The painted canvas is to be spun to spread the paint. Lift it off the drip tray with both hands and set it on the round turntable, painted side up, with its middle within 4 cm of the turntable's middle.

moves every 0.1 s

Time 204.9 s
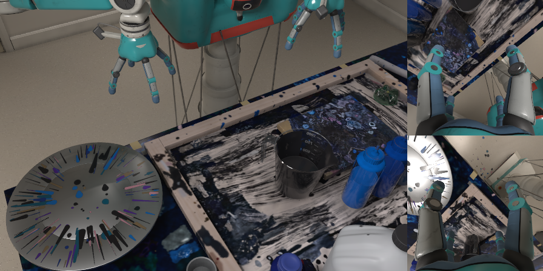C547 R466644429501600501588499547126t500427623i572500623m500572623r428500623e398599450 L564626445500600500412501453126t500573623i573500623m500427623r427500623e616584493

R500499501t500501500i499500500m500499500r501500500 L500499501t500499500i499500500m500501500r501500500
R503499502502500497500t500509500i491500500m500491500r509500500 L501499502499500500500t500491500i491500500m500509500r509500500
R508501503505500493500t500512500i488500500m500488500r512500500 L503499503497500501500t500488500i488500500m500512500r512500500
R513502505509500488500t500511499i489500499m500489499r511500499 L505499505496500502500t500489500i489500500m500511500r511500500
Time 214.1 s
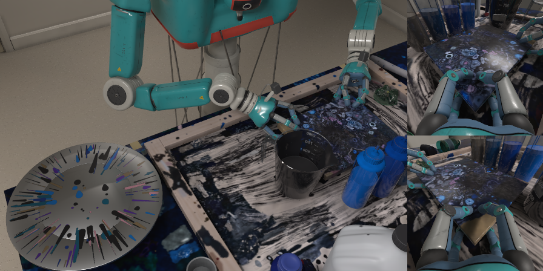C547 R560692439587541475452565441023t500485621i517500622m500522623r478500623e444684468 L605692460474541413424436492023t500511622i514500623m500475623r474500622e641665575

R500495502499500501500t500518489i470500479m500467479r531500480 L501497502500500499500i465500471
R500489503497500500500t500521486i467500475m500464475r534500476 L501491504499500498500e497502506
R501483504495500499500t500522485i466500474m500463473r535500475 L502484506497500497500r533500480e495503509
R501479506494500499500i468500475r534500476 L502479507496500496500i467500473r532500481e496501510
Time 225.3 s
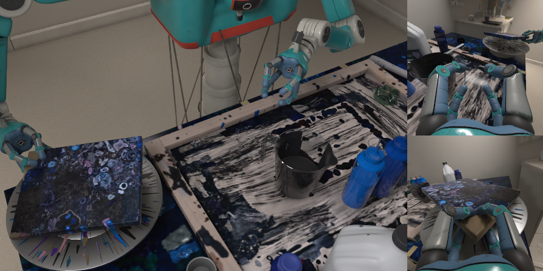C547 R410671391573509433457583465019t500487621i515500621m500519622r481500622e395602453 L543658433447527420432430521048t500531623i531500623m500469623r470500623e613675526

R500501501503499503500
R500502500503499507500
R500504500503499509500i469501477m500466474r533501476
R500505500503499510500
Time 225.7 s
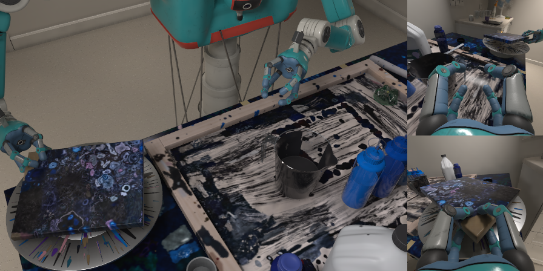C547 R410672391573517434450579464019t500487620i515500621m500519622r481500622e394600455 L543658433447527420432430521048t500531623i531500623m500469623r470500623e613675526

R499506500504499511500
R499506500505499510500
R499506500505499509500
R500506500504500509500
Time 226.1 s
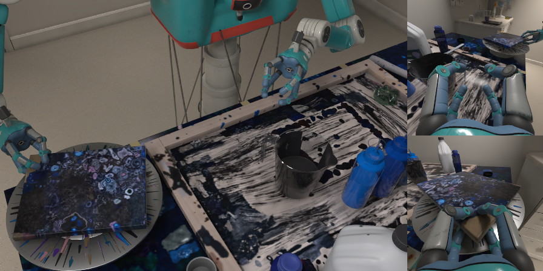C547 R410674391571528436440571464019t500488620i515500621m500520623r480500623e394597457 L543658433447527420432430521048t500531623i531500623m500469623r470500623e613675526

R500506500504500508500t500519487i469501477r534501474
R500505500504500507500i469501478m500464472r535501474
R500504500504500506500t500519488i470501478r535501473
R500503500i470502478m500463471r535501473
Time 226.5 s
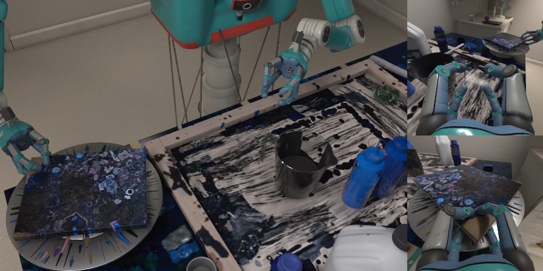C547 R411675392569534436435567464020t500487620i515500621m500521624r479500623e393595458 L543658433447527420432430521048t500531623i531500623m500469623r470500623e613675526

Ri470502479r535502473
Ri470502479r535502472
Ri470502479m500463470r535502472
Rt500515492i475502485m500468478r530502480
Rt500506497i490501495m500486493r513501494
Rt500499500i501500500m500501500r499500500
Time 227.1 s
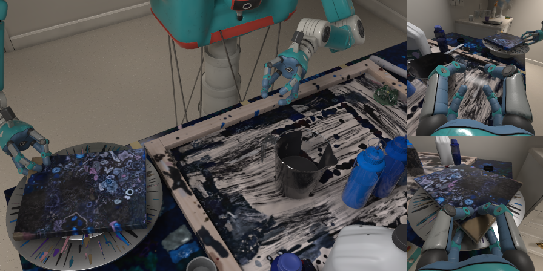C547 R411675392569534437434567464021t500487620i515500621m500522624r479500624e393595458 L543658433447527420432430521048t500531623i531500623m500469623r470500623e613675526

Rt500498500i502500500m500502500r498500500
Rt500497500i503500500m500503499r497500499
Rt500496500i504500500m500505499r495500499
Rt500488502i511500502m500511500r489500500
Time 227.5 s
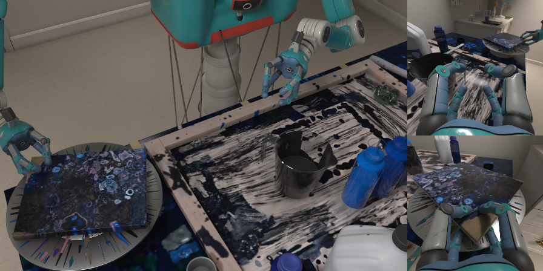C547 R411675391569537437433566466026t500482620i520500621m500522623r478500622e393595459 L543658433447527420432430521048t500531623i531500623m500469623r470500623e613675526

Rt500485503i514500502m500512500r487500500
Rt500486503i511500502m500514501r486500501
Rt500495501i505500501m500514501r485500501
Ri501500500m500514501r485500501
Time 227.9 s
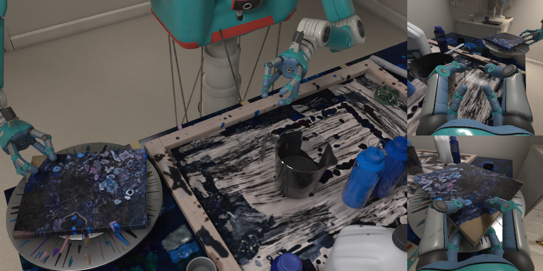C547 R411675391569537437433566466045t500468623i531500623m500526622r474500622e393594459 L544658433447527420432430521048t500531623i531500623m500469623r470500623e613675526

R498504501501500502500m500514501r485500501
R498505501503500504500r485500501
R498505501503500504500m500514502r484500502
R498505501503500503500r484500502
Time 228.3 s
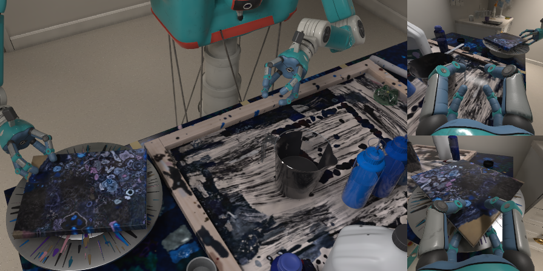C547 R411675391567541438431564468047t500469623i531500623m500529622r472500622e393593460 L544658433447527420432430521048t500531623i531500623m500469623r470500623e613675526

Rm500513502r484500502
R498506502m500513502r484500502
hold
Rr484500502
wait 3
L498499498
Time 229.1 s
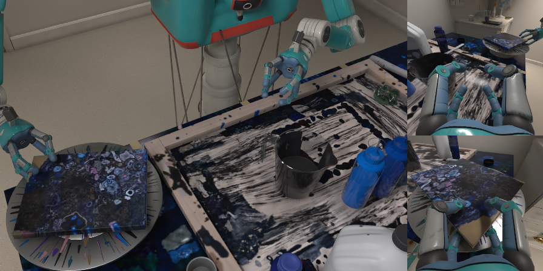C547 R411675391567542439430564468048t500469623i531500623m500531623r470500623e393592461 L544658433447527420432430521048t500531623i531500623m500469623r470500623e613675526

Rr484500501
hold
hold
R497504503m500511502
R496501504
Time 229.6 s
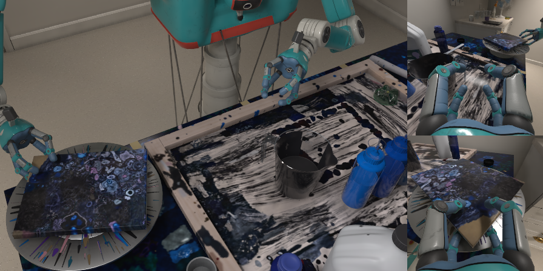C547 R411674391567542439430564468049t500469623i531500623m500532624r469500623e393592461 L543658433447527420432430521048t500531623i531500623m500469623r470500623e613675525

R493501506r485500501 L499499500
R490502508r488500501
R486503511m500504500r491500500
R484503513r493500500
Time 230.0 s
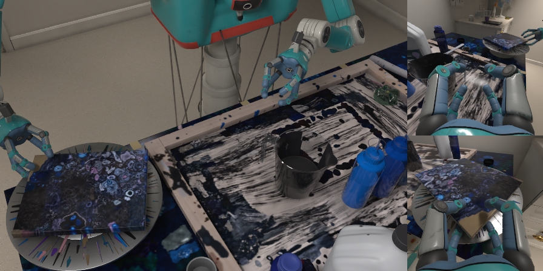C547 R408674394567542439430564469054t500469623i531500623m500536625r463500624e392591462 L543658433447527420432430521048t500531623i531500623m500469623r470500623e613675525

R482503515m500501499r494500500
R481500516m500500499r494500500
R482493515500500501500m500500499r495500501
R484484514m500496499r497500500
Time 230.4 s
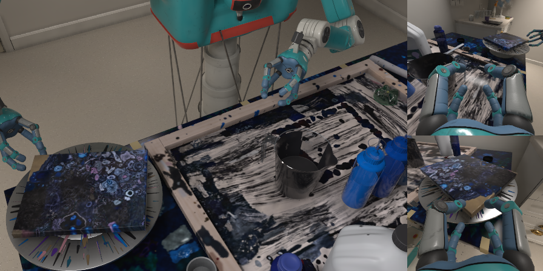C547 R401674400566543439430564469054t500469623i531500623m500536624r460500624e392590464 L543658433447527420432430521048t500531623i531500623m500469623r470500623e613675525

R488477511m500495499r507500499
R491475508m500495500r509500499
R494479505r508500499
R497485503e502491504
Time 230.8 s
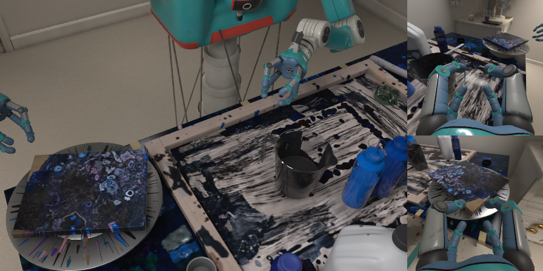C547 R397664403566543439430564469049t500469623i531500623m500531623r467500623e391584470 L543658433447527420432430521048t500531623i531500623m500469623r470500623e613675525

R499492501
hold
hold
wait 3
L500499501
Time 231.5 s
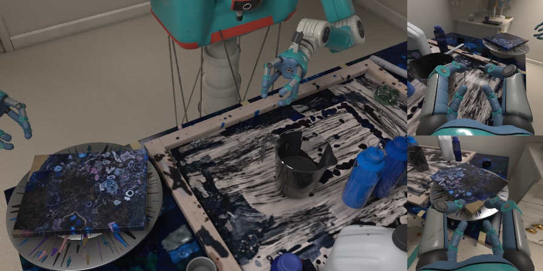C547 R397663403566543439430564469048t500469623i531500623m500530623r469500623e392583470 L543658433447527420432430521048t500531623i531500623m500469623r470500623e613675525

L501499501
L501499501
hold
hold
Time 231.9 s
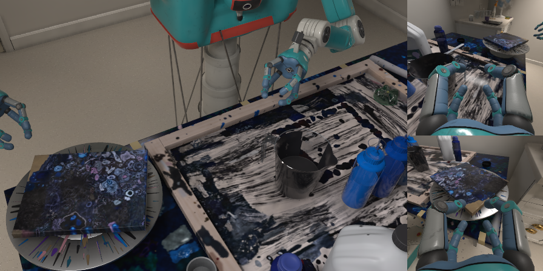C547 R397663403566543439430564469048t500469623i531500623m500530623r469500623e392583470 L543658433447527420432430521048t500531623i531500623m500469623r470500623e613675526

hold
hold
hold
hold
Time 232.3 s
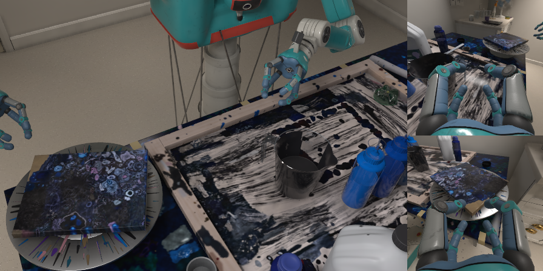C547 R397663403566543439430564469048t500469623i531500623m500530623r469500623e392583470 L543658433447527420432430521048t500531623i531500623m500469623r470500623e613675526

hold
hold
hold
hold
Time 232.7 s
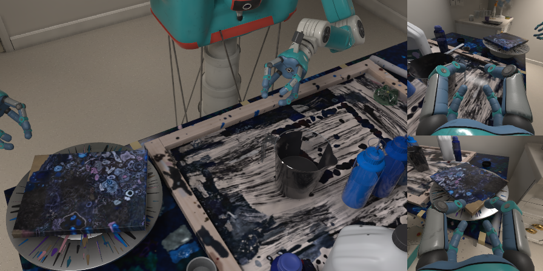C547 R397663403566543439430564469048t500469623i531500623m500530623r469500623e392583470 L543658433447527420432430521048t500531623i531500623m500469623r470500623e613675526

done
